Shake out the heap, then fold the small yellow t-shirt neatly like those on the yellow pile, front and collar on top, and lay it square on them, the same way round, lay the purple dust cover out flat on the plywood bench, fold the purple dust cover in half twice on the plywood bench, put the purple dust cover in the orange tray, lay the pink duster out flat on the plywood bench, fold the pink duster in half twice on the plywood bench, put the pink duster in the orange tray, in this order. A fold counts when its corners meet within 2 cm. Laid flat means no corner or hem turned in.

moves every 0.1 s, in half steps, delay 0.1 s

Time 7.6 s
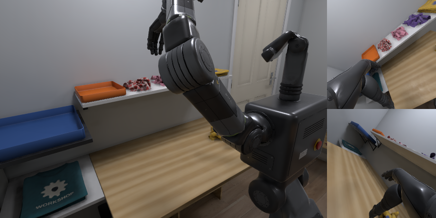C520 R600638512447584511418446517096t515488623i521606624m504606625r487607622l472604602e719607482 L503515430500600500552500414096t515512623i521394624m504394625r487393622l472396602e512519351

R501500517500492488500t500508501i500492501m500491500r500491500l500494503
R501500529500488481500t500512501i500489501m500488500r500488500l500492504
R500500535500484477500t500512500i500488500m500488500r500488500
R498500538501482475500t500511500i500489500m500488500r500488500l500496502
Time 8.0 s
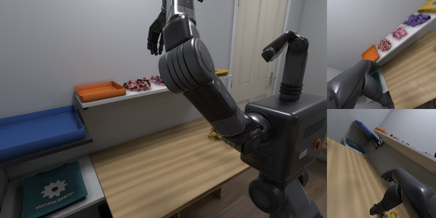C520 R600638515453588509413452513087t515496624i521597626m504598625r488598622l472599605e718605486 L503515430500600500552500414096t515512623i521394624m504394625r487393622l472396602e512519351

R499502539501482475500t500512500i500489500m500488500r500488500l501493503
R499504539501482475500t500514500i500488500m500488500r500488500l501488503
R497504540501482475500t500513500i500489500m500488500r500488500l501484502
R496504542503482476500t500511500i500488500m500488500r500488500l500487500
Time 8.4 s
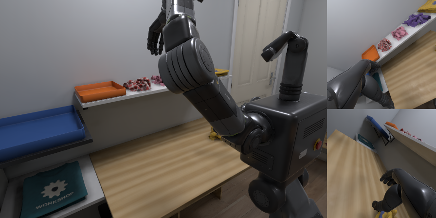C520 R601639522468595505405468501058t515510624i521583626m504583625r488583622l473590609e710610492 L503515430500600500552500414096t515512623i521394624m504394625r487393622l472396602e512519351

R495506544503482476500t500509500i500489500m500489500r500489500l499490500
R495508544502482473500t500507500i500494500m500495500r500495500l500496500
R493510542502482473500t500502500i500496500m500496500r500497500l500495500
R492510544501482475500t500503500l500496500
